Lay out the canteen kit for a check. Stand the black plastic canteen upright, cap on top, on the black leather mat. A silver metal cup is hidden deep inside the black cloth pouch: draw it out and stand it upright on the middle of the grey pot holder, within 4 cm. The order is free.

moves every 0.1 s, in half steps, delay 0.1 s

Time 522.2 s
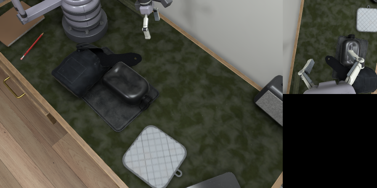C563 R515676400529592475465486407092

hold
R499506494502502501500
R499514484502506504496
R497530466503512510500
R497546446502516514495
R496558433501520516500
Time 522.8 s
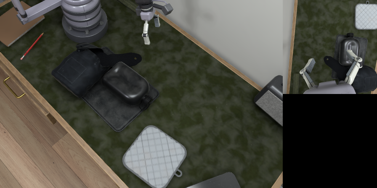C563 R515680395523594475460486409087

R497562426501520516495
R498562424497520515500
R498562424494518515495
R498562424491518516500
R495562425489518515496
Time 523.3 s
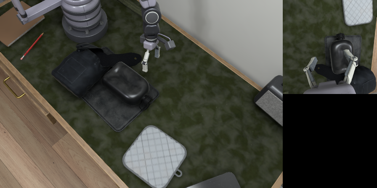C563 R515697375505596471447478418076

R497564429486516512500
R497564436489514509500
R496556450493510507500
R496542468498506503500
R499524484499504502500
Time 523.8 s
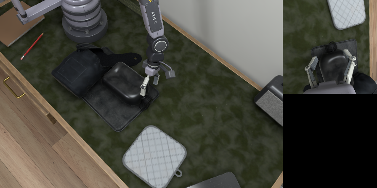C563 R514712359492593463440466427073

hold
hold
hold
hold
R498510496500500500496
R497522490500500500491
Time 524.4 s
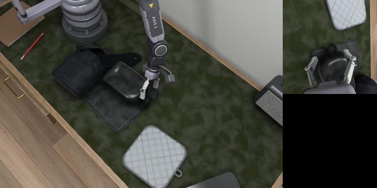C563 R514714358491592463439466428073

R498534486
R497542483500500500493
R497544483
R496540485500500500497
R497528488
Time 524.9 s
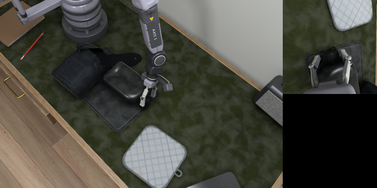C563 R513724354491592463439466428059

R499518492
R500510497
hold
hold
R500500500500500500460
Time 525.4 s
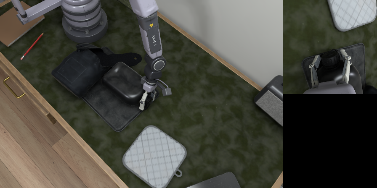C563 R513728352491592463439466428058

R500500500500500500460
R500500500500500500460
R500500500500500500460
R500500500500500500460
R500500500500500500490
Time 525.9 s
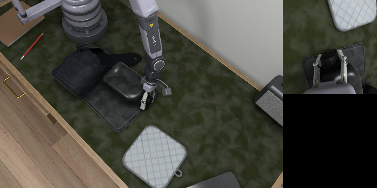C563 R513728352491592463439466428042

R500500500500500500490
R500500500500500500490
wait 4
R498494499497504500500
R497486498493510503500
R495472496484520506500
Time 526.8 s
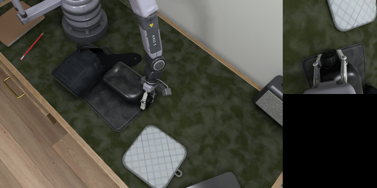C563 R513727352491592463438465429042

R492460497477528508500
R491452496474532506500
R488448496472534505500
R488448496469532505500
R488448496468530504500
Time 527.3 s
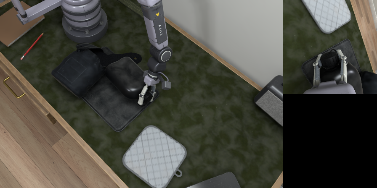C563 R511717351477583449425451455042

R485448497467530501500
R482446497466530500500
R482446497464528499500
R482448497465526497500
R481450496464524496500
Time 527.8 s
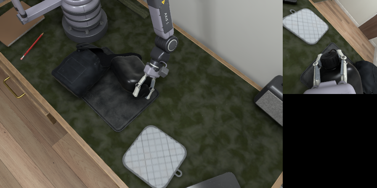C563 R507703350461564434418443493042

R481450496462522495500
R480454498462520495500
R478458499462520495500
R477462498459520495500
R474466499459518495500
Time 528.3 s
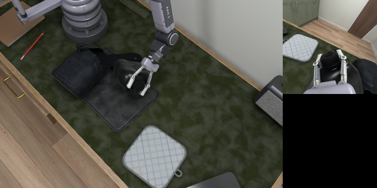C563 R501691350449542425417452529042

R471472499459516495500
R471478499458514497500
R470482498458512497500
R468488499458510497500
R466494500457508498500
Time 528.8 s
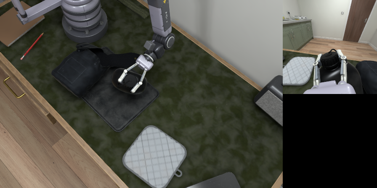C563 R494684349440515422421472555042

R464502499457506498500
R463508500457504498500
R466512500461502499500
R477516501474500501500
R490516500
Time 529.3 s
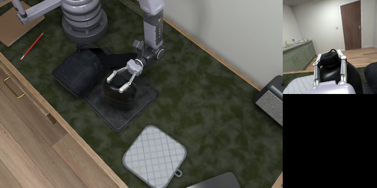C563 R485684349436486424424497565042

R499514502
R500508500
R500510500
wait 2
R502506501
R502502501502500501528
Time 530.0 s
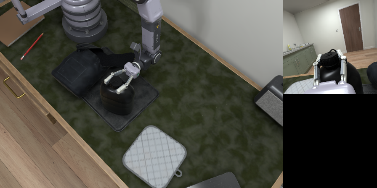C563 R483686349436482425424500565042

hold
R502500501500500500500
R500500500
hold
hold
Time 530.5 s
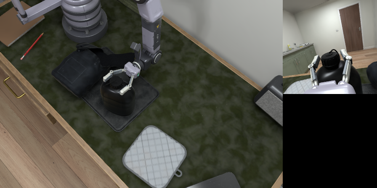C563 R483686349436482425424500565066

R502500501
R505498506
R514496515
R525492528
R534490545502496504500
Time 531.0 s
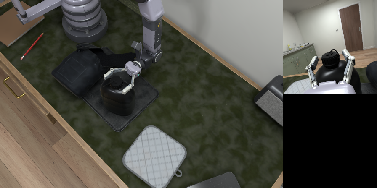C563 R485686351436483425424500565070

R541490566509486511500
R541490584515476521500
R531494594522474528500
R517500596526478536494
R502508590532484541500
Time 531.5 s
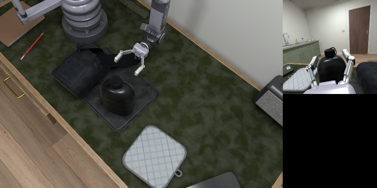C563 R494684369450483415416483552070

R490512579534492542486
R483518569536500543500
R477522562536504543487
R474526557534504545500
R469530554532506545485
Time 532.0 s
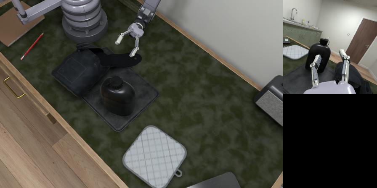C563 R491688390461494408428439535052

R464536550532508545500
R462540546532510545487
R457548543533512543500
R455556539532516541486
R457566533536522536500
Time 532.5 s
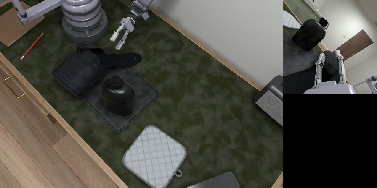C563 R482698402455503411462409516030

R460574525536528528492
R466580517536534518500
R473578510533536509500
R483560503526528501500
R491538499516520499500
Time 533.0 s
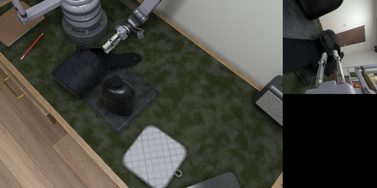C563 R472717408432517428485402491018

R497518498507510497500
hold
hold
hold
R495502496500502500500
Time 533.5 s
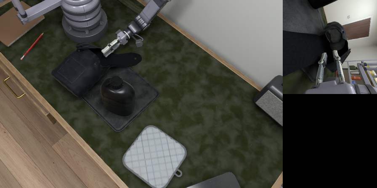C563 R471723408426523436483403485018

R488504489499504502500
R478510479499508502500
R468512472499510502500
R463514469498512503500
R463516466498512503500
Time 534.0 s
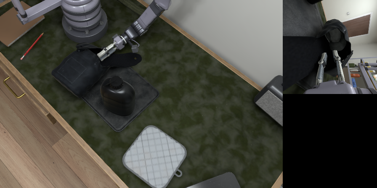C563 R466725403422521441483402487018

R465514467498510503500
R467512471499508502500
R471512475499508502500
R473510476499506502500
R473508476499504502500
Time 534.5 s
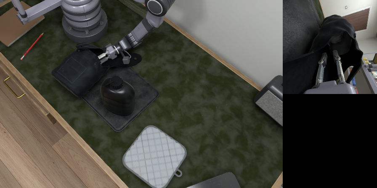C563 R457728395417518448485402491018

R475508477499504502500
R480506480
R481504482
R482504484
R483504486
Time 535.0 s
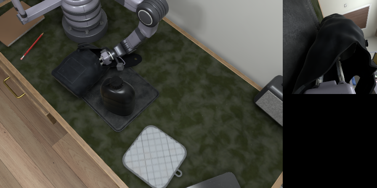C563 R451729389415517449485401492017

R487502488
R491502491501500498482
R496504495
R498508499500500500500
R500506500
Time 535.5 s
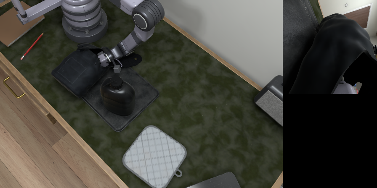C563 R449730387415518450485402491008

hold
hold
hold
hold
hold
R503504502500500500500
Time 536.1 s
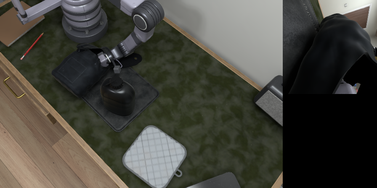C563 R449730387415517450485401492002

R507504507499500502500
R512506514498500506500
R516508522497500508500
R521508525496500505500
R523506529
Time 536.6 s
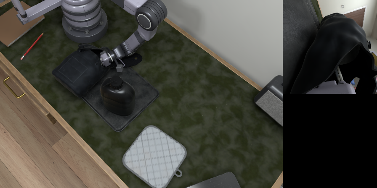C563 R451731390415511449490401495002

R527506531
R528506533
R528506523502506501500
R529504511502512501500
R529502494501520498500
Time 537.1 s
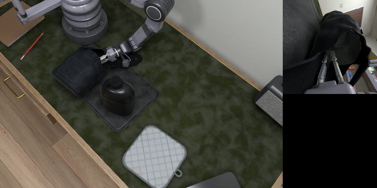C563 R457731397413511452490401495002

R529502484501526498500
R537502497501520498500
R544504517
R548504532501502498500
R549502535
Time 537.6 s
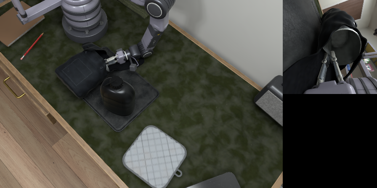C563 R466731398407511464489401496002

R549498538504500495500
R549492538510500490500
R549480535516500482500
R545468533520500475500
R544462532521500474500
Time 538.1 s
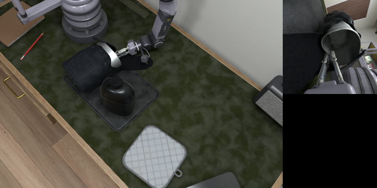C563 R478728407409522466481403489002

R539462528520500475500
R531470522517500480500
R519480514511500488500
R510490507
hold
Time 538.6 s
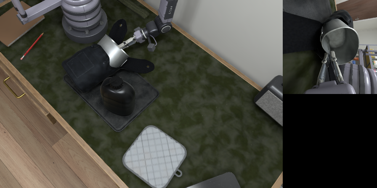C563 R486720413414543471464410474002

R500500500500500500500
hold
hold
hold
hold
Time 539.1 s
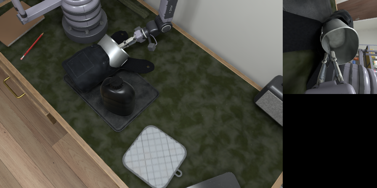C563 R486720413414543471464410474002

hold
hold
R500498500
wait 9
R495500496
R490500493
R484500488
R478500486
R474500484
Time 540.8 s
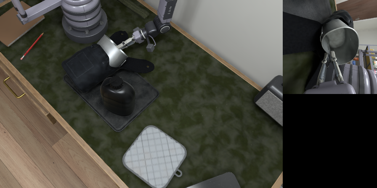C563 R484720412414543471464410474002

R477498484
R482498487
R487498491
hold
R498500499
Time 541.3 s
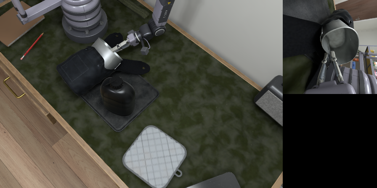C563 R479720408415543471464410474002

hold
hold
R505500504
R510502507
R519504514
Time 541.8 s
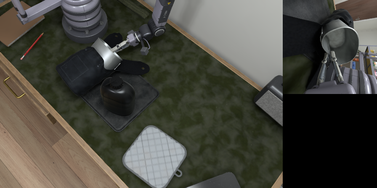C563 R479720408414543471464410474002

R529504521
R537500527
R542494530
R547492531
R545494530
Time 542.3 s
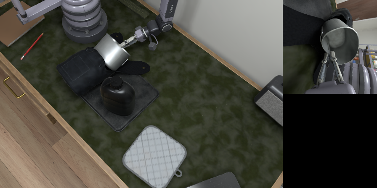C563 R488720415414543471464410474002

R534496522
R522496514
hold
R503498502
hold
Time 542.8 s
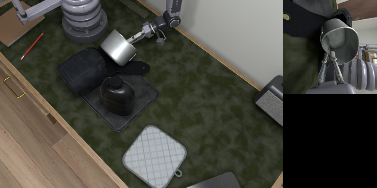C563 R495719419414543471464410474002

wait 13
R502496497497506498500
R507490493491512491500
R518480486486520482500
R525474479483528476500
R531470473479534470500
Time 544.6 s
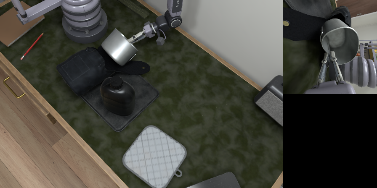C563 R496717418415547475456412482002

R534470470477536471500
R537470465477536471500
R540472462477536471500
R542472459478536469500
R544472456479536470500
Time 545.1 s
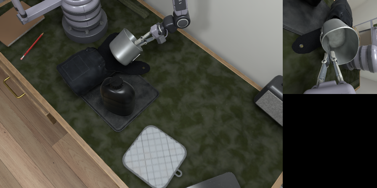C563 R506709410425566490433427516002

R544474453478538472500
R543474450478538472500
R544474446478538472500
R544476443480538473500
R543478440480540473500
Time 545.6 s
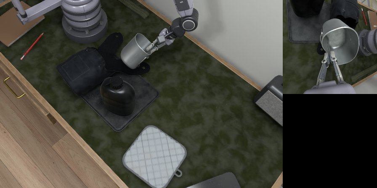C563 R517702397444583499429453552002

R540478438481542474500
R538480434481542474500
R536482430483542476500
R534482429483542476500
R531484426485544477500
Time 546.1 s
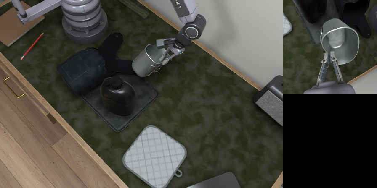C563 R528697380466594501447480582002

R526486423485544477500
R520488421486544478500
R516490420488544479500
R512492418488546479500
R506496416489546477500
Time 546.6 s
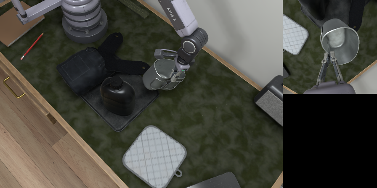C563 R534693360487599499482499598002

R501498417491546479500
R494498417492548480500
R489500416492548480500
R484504417494548478500
R478508418495548479500
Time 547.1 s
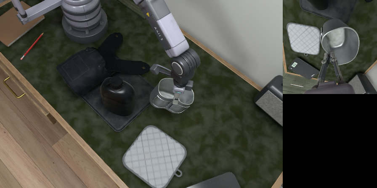C563 R534692338505600493525506597002

R470512415495548479500
R463514412495546479500
R454520410494544481500
R448526411494540484500
R442532416494532488500
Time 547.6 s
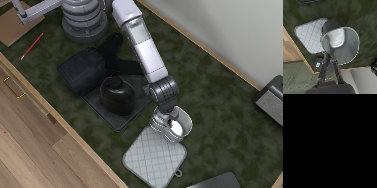C563 R526696315519597483564501577002

R439538424494524491500
R443542442494518495500
R456542461495512496500
R477532481
R492524494
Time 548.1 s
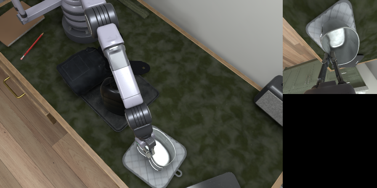C563 R512705297521594474579499562002

R500514500
R502510501
hold
R500506503
hold
